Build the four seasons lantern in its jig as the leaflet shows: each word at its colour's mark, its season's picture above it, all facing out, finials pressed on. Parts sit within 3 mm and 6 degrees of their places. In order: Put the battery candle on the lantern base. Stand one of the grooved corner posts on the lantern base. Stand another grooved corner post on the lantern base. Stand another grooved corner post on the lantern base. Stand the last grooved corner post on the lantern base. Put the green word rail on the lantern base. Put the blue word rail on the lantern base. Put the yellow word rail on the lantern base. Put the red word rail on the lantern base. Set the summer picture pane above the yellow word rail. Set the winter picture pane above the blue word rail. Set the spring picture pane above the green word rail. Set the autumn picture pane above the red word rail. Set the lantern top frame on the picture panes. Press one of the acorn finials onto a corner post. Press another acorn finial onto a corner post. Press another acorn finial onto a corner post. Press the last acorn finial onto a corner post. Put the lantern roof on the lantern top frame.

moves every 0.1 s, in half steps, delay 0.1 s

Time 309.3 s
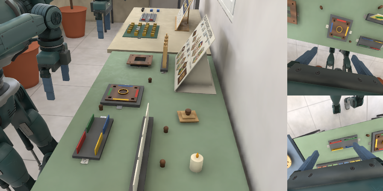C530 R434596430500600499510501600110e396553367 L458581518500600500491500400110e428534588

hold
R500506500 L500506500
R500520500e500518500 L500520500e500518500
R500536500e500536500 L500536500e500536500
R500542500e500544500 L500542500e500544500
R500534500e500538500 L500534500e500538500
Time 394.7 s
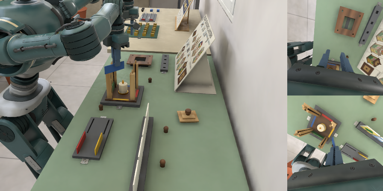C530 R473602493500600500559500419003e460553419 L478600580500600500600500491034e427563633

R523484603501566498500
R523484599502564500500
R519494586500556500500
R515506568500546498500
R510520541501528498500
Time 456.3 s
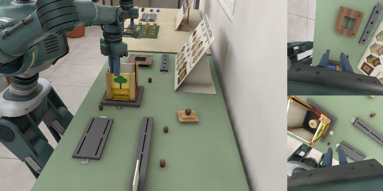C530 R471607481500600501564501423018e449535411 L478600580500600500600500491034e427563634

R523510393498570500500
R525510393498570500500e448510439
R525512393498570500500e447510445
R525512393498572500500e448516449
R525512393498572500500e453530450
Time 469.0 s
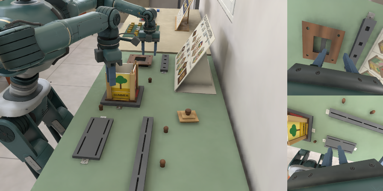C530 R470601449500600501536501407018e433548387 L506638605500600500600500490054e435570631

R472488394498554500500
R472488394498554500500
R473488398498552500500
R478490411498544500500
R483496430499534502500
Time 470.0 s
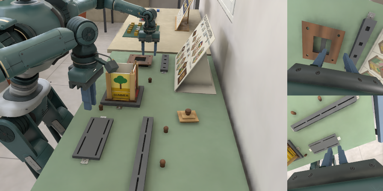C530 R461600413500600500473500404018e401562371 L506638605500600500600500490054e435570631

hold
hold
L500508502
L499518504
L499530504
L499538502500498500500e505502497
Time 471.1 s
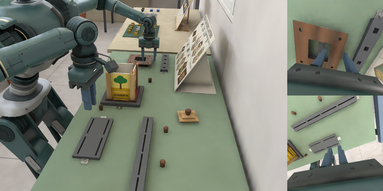C530 R461600413500600500473500404018e401562370 L506647606500600500600500491054e437571630

L500500500500500500460
L500500500500500500460
L500500500500500500460
L500500500500500500460
hold
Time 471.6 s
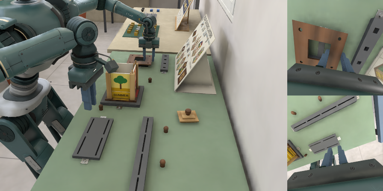C530 R461600413500600500473500404018e401562371 L506647606500600500600500491037e437571630

hold
L500498500
L500490500
L501476498
L498452492
L496430484
L491418465
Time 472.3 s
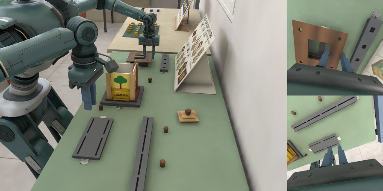C530 R461600413500600500473500404018e401562371 L506641605501600500600499491036e436570630

L486418444
L479432423
L475450407
L473462400e532476480
L473466398e534470477
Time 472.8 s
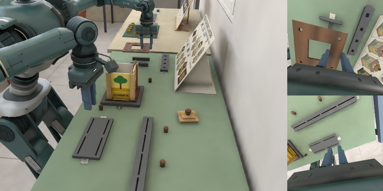C530 R461600413500600500473500404018e401562371 L501622589501600500600499491036e437566630

L473466398e540476471
L471466400e543476467
L473468400
L473468398
L473466398
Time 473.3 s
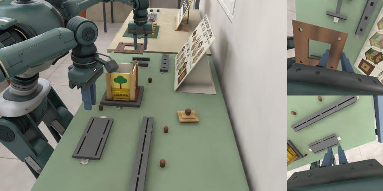C530 R461600413500600500473500404018e401562371 L494613561500600500600500491036e448558621

L473466398
L473466400e547460433
L473466400
L475468399
L476474403
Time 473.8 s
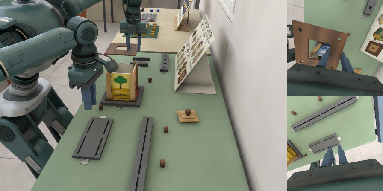C530 R461600413500600500473500404018e401562371 L486604533500600500600500491036e461549605

L476496413
L480518429
L489534457
L496538483
L499532496e505508495
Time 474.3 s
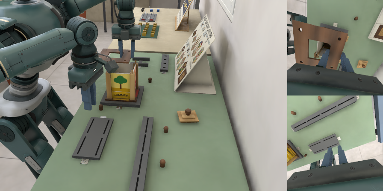C530 R461600413500600500473500404018e401562371 L481605512500600500600500491036e470546588

L500518500
L500508500500502500500
L500506500
hold
hold
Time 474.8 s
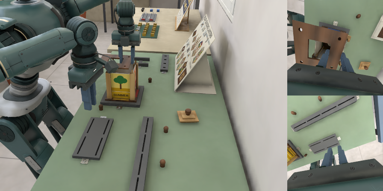C530 R461600413500600500473500404018e401562371 L481610512500600500600500490036e471548587

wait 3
L506500501
L512502499
L516504498
L518504500
L518502500
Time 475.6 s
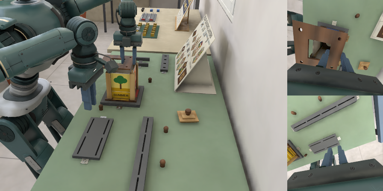C530 R461600413500600500473500404018e401562371 L483611512500600500600500490036e471549586

L518502500
L516502498
L514502499
L508502500
hold
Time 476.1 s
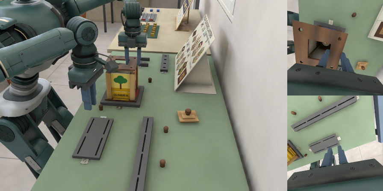C530 R461600413500600500473500404018e401562371 L487611511500600500600500490036e472550586

hold
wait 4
L502504500
L502508500
L502510500
L500508500
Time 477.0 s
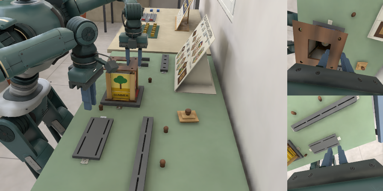C530 R461600413500600500473500404018e401562371 L488612511500600500600500490036e472550585

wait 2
L500500500
hold
L500502500
L500506500
L500510500
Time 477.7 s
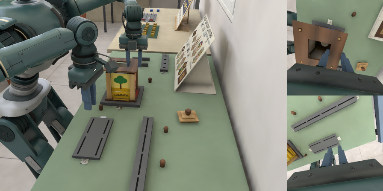C530 R461600413500600500473500404018e401562371 L488614511500600500600500490036e472551585

L500512498
L500512498
L500508500
hold
hold
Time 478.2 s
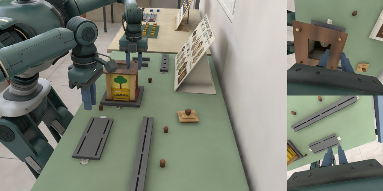C530 R461600413500600500473500404018e401562371 L488616511500600500600500490036e473552585

L500504500500500500515
hold
L500502500
hold
L500492500
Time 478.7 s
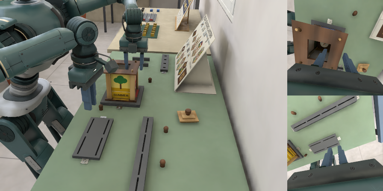C530 R461600413500600500473500404018e401562371 L488617511500600500600500490051e473552585

L500482500
L498464499
L495440495
L477434481500500500489
L451446461e496460466
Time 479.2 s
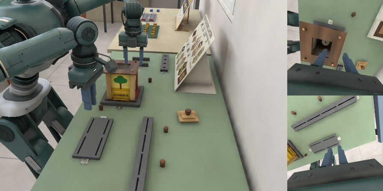C530 R461600413500600500473500404018e401562371 L487609511500600500600500490051e472549585

L430478443
L422512435
L421538437
L424552441
L431564445500498500500
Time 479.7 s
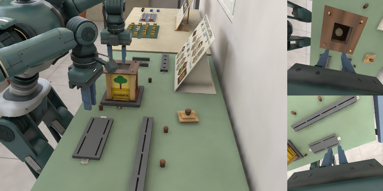C530 R461600413500600500473500404018e401562371 L470606496500600500600500490040e473543572

L443578452
L456588464e510530440
L472592478e509538454
L485582489e507534469
L493562496e506530482
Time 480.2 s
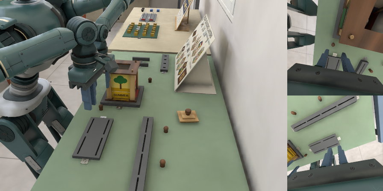C530 R461600413500600500473500404018e401562370 L456627485500600501600500491040e476550555

L498540499
L500524500
L502514500
L502506500
L500502500
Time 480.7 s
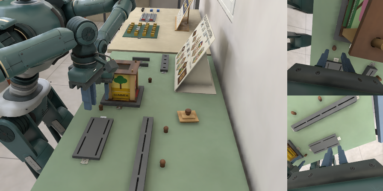C530 R461600413500600500473500404018e401562371 L455638484500600500600500491040e477556552

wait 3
L500502500
hold
L500500500
hold
hold
L498510500
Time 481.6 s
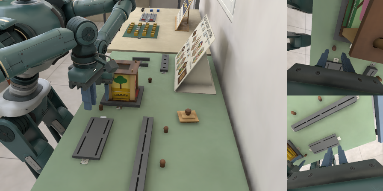C530 R461600413500600500473500404018e401562371 L455638484500600500600500491040e477556552

L496522501
L494538501
L494548501
L496544501
L500530500
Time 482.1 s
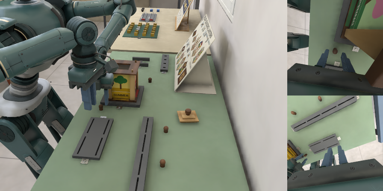C530 R461600413500600500473500404018e401562371 L454646485500600500600500491040e478560550

L500514500
hold
hold
L500500500500500500460
hold
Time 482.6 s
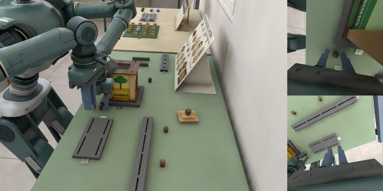C530 R461600413500600500473500404018e401562371 L454650485500600500600500491040e478563549

hold
hold
hold
hold
L500498500
L500488500
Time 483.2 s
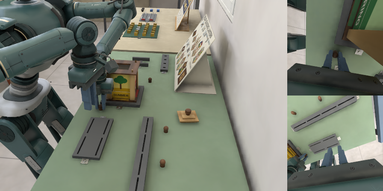C530 R461600413500600500473500404018e401562371 L454650485500600500600500491018e478563549

L502476500
L502454500
L500434500
L500412500
L500400500500502500500
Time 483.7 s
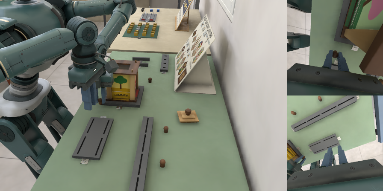C530 R461600413500600500473500404018e401562371 L454640485500600500600500491018e477557551

L504396507500504500500
L507398519500508500500
L518410541500516500500
L527426559502524501500e488470575
L528444565502528501500
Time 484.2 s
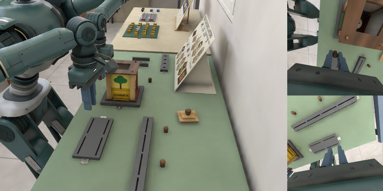C530 R461600413500600500473500404018e401562371 L456613489501600499599499484018e474545562

L527460557500524502500
L518484541500516500500
L511504526502510500500
L505512511502506500500
L502512501
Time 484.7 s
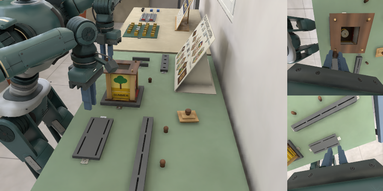C530 R461600413500600500473500404018e401562371 L462605502500600500594500466018e472544577

L500508500
L500504500
L500502500
L500502500
hold
hold
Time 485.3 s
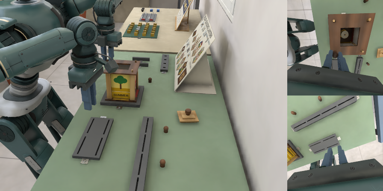C530 R461600413500600500473500404018e401562371 L462607503500600500594500465018e472545578

hold
L499506494
L498512490
L498516492
L500516498
L500514500
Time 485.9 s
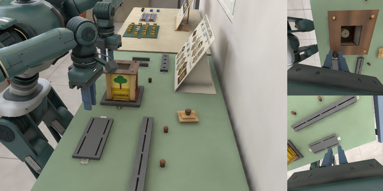C530 R461600413500600500473500404018e401562371 L462610501500600500594500465018e473545576

L500510500
hold
hold
hold
L500506500
L500514500
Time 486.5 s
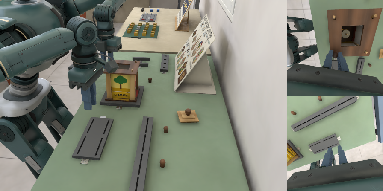C530 R461600413500600500473500404018e401562371 L462611501500600500594500465018e474547576

L500518500
L500520500
L500522502
hold
hold
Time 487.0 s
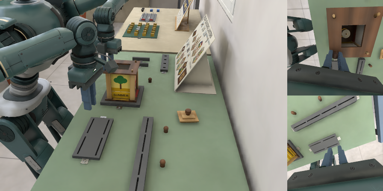C530 R461600413500600500473500404018e401562371 L462614501500600500594500465018e474548575

hold
L500506500
L500500500
L500498502
L500496502
hold
L500496500
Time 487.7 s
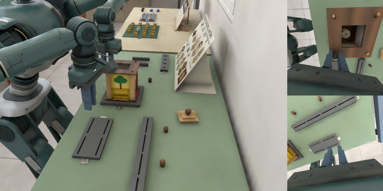C530 R461600413500600500473500404018e401562371 L462613501500600500594500465018e474548576

hold
hold
hold
L500504500
L500508500500500500515
hold
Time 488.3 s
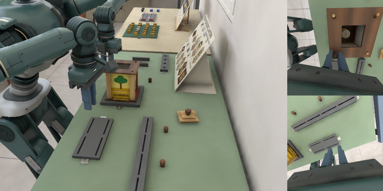C530 R461600413500600500473500404018e401562371 L462613501500600500594500465018e474548576

hold
hold
L500498500
L500488500
L500474500
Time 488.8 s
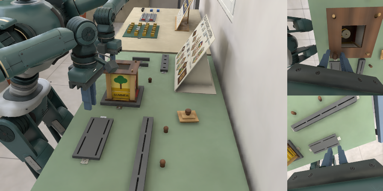C530 R461600413500600500473500404018e401562371 L462614501500600500594500465033e474548576

L502452501500498500500e489472505
L506434507500494500508e483464513
L525438525500476500500
L544458545500456500500
L561488563500440500500
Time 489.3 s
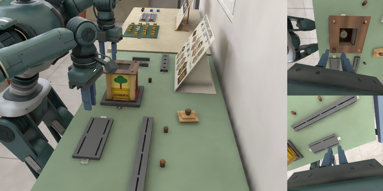C530 R461600413500600500473500404018e401562371 L464601504500600500596500473041e471542579

L567514572500432500500
L573526577500426500500
L575530578500426500500e478516559
L575530578500426500500
L575530576502426500500
